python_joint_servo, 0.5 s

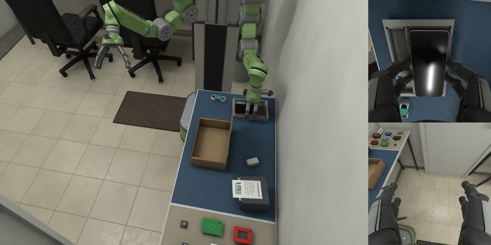R joints 43 -22 84 73 79 -124 98, 515 -399 289, 72 13 -68, 18 -98 0, 126, tips 18 -74 147, 18 74 147, -18 74 147, -18 -74 147. L joints 11 -21 55 81 118 151 -69, 429 267 36, 0 0 -100, 100 7 0, 70, tips 19 41 147, 18 -45 147, -18 -44 146, -18 42 146. Torso joints 689. Base. Camera 1382 196 1091, -59 -18 -79, -24 97 -5
right.servo_j([0.744, -0.386, 1.468, 1.271, 1.385, -2.162, 1.715])
right.gripper.move(0.126)
right.move_thumb(0.018, -0.074, 0.147)
right.move_index(0.018, 0.074, 0.147)
right.move_middle(-0.018, 0.074, 0.147)
right.move_ring(-0.018, -0.074, 0.147)
left.servo_j([0.199, -0.372, 0.954, 1.406, 2.054, 2.628, -1.212])
left.gripper.move(0.070)
left.move_thumb(0.019, 0.041, 0.147)
left.move_index(0.018, -0.045, 0.147)
left.move_middle(-0.018, -0.044, 0.146)
left.move_ring(-0.018, 0.042, 0.146)
torso.move(0.689)
base.move(0.000, 0.000, 0.000)

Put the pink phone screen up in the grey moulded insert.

left.servo_j([0.197, -0.373, 0.950, 1.409, 2.055, 2.624, -1.208])
left.gripper.move(0.077)
left.move_thumb(0.019, 0.045, 0.147)
left.move_index(0.018, -0.048, 0.146)
left.move_middle(-0.018, -0.050, 0.146)
left.move_ring(-0.018, 0.046, 0.146)
